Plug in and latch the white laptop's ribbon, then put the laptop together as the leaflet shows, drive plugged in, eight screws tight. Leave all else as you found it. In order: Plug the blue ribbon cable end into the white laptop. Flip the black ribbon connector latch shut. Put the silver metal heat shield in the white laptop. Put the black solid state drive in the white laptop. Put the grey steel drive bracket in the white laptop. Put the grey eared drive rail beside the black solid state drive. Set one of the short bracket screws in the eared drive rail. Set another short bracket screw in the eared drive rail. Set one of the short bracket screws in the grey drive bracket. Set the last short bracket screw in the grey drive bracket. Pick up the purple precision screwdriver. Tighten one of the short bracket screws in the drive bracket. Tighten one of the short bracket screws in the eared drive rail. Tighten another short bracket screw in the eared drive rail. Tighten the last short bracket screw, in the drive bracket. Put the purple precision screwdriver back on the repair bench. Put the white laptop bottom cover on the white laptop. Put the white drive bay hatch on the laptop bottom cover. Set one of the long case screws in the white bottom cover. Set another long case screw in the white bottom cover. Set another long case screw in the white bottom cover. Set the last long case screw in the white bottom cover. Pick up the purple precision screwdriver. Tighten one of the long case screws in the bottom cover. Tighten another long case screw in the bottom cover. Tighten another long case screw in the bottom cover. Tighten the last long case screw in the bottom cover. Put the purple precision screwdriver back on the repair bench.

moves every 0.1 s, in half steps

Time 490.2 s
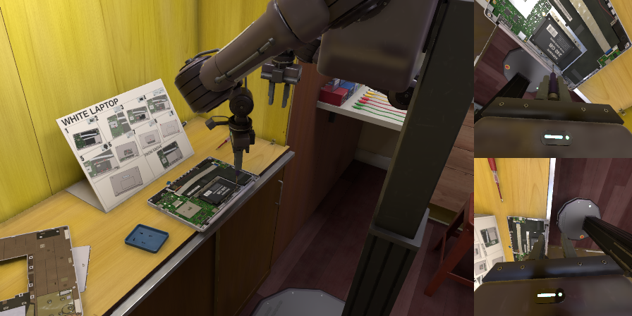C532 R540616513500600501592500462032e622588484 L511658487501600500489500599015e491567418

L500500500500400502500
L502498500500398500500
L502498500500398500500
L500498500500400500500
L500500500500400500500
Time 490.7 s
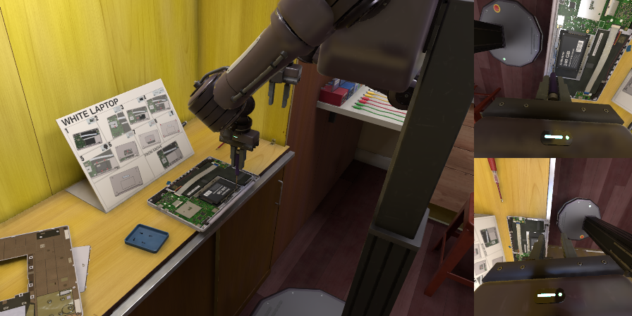C532 R540616513500600501592500462032e622588484 L511658487500600500412500548015e498574415

L500500498500398502500
L500500498500406502500
L502502498500442500500
L502506498500480500500
hold
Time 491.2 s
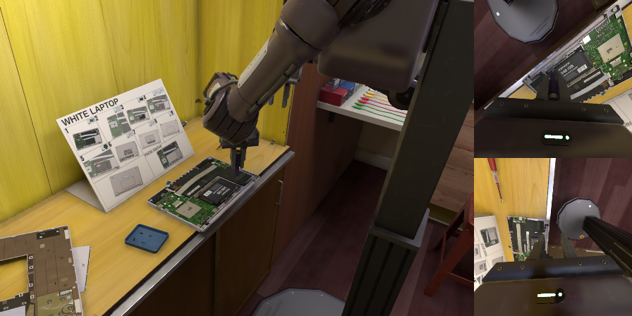C532 R540616513500600501592500462032e622588484 L511659487500600500403500476015e504579413

hold
hold
L502504498502544500500
L502504498502586500500
L502504498500602500500
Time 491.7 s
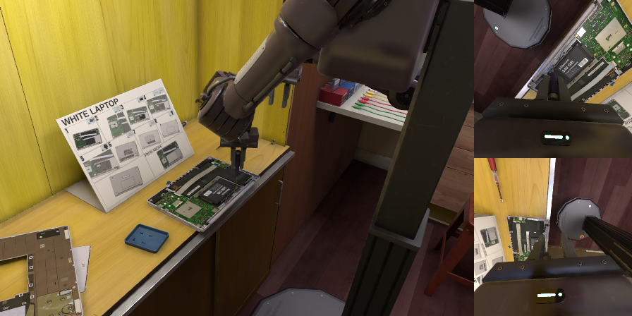C532 R540616512500600501592500462032e622588484 L511659487500600500400500506015e501576413

L502504498500604500500
L502504498500604500500e466470513
L502504498502604500500
L502504498502604500500
L502504498502604500500
